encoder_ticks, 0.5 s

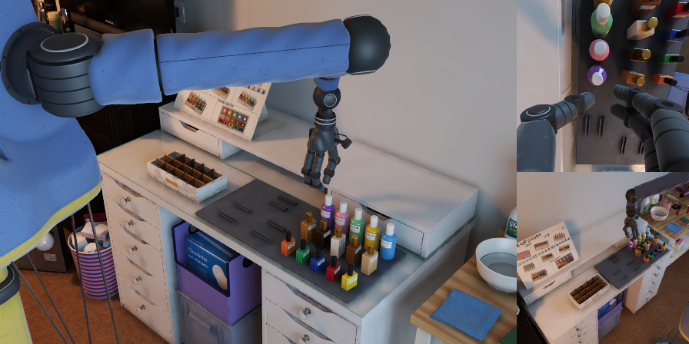R joints 95 48 -119 92 -68 4 -39, 764 -417 168, -7 -2 -100, -99 14 7, 24, tips 0 -24 177, 15 23 178, -15 22 178. Torso joints 829. Base. Camera -639 -1132 1136, 71 48 -51, 55 -83 -1
3124,2592,691,3091,1275,2091,1610,24,0,-24,177,15,23,178,-15,22,178,829,0,0,2048

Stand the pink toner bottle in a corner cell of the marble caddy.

3097,2671,730,3065,1288,2077,1668,25,0,-24,177,15,23,178,-15,23,178,833,0,0,2048
